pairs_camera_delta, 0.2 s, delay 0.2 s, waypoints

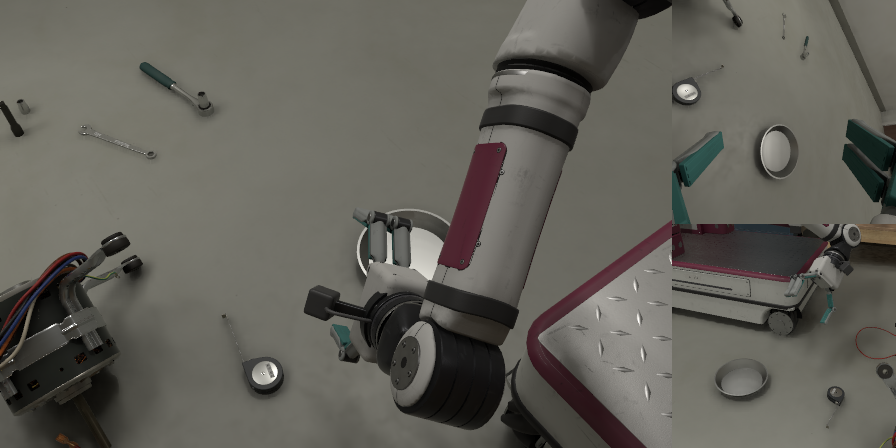R 21 55 743, -26 -24 94, 28 -95 -17, 120. Camera 847, -5 -61 -79

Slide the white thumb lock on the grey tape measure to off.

position x=-53 y=+19 z=+31 rotation rx=-11.0 ry=+2.1 rz=-12.9 grip=-47
